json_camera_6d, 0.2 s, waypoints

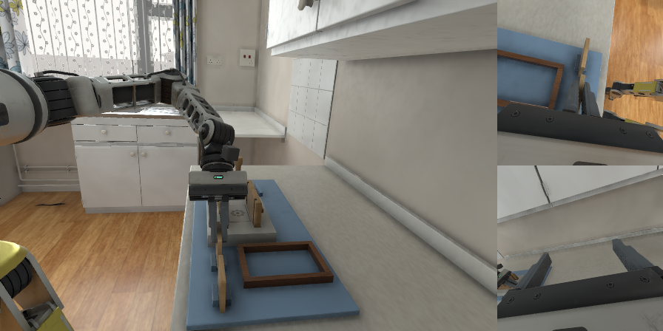R -146 12 -82, 96 3 29, 26 33 -91, 110. L -55 130 521, 6 93 -36, -99 0 -16, 7. Base. Camera 370, 5 -95 -31
{"right": {"position": [-0.146, 0.012, -0.082], "rotation": [0.123, -0.942, -0.312, 0.262, 0.334, -0.906], "gripper": 0.110}, "left": {"position": [-0.055, 0.130, 0.521], "rotation": [0.148, -0.370, -0.917, -0.987, 0.002, -0.161], "gripper": 0.007}, "base": [0.000, 0.000, 0.000]}

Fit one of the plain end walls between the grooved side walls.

{"right": {"position": [-0.146, 0.012, -0.082], "rotation": [0.124, -0.942, -0.312, 0.262, 0.334, -0.906], "gripper": 0.110}, "left": {"position": [-0.052, 0.092, 0.511], "rotation": [0.165, -0.371, -0.914, -0.983, 0.009, -0.181], "gripper": 0.000}, "base": [0.000, 0.000, 0.000]}
